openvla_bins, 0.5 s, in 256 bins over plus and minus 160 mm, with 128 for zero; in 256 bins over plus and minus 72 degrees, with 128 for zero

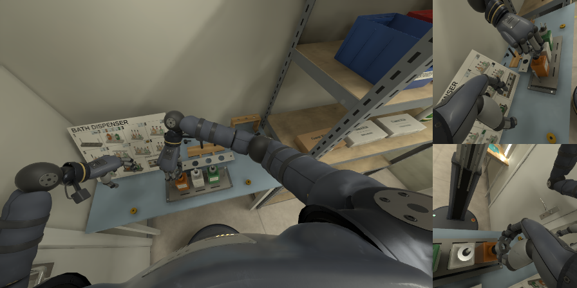R -162 118 599, 1 57 82, -32 78 -54, 23, tips 14 28 124, 24 65 125, 6 66 125, -10 43 56, -22 42 51. L -351 125 550, 0 57 82, -52 70 -49, 62, tips 15 -8 125, 24 -85 125, 6 -85 125, -10 -40 66, -21 -39 60. Base. Camera 737, 0 -58 -82

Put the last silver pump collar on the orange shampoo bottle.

128 136 139 128 128 128 20 128 124 130 129 131 129 128 131 130 128 128 128 128 128 128 128 128 128 128 128 128 163 128 128 128 128 128 128 128 128 128 128 128 128 128 128 128 128 128 128
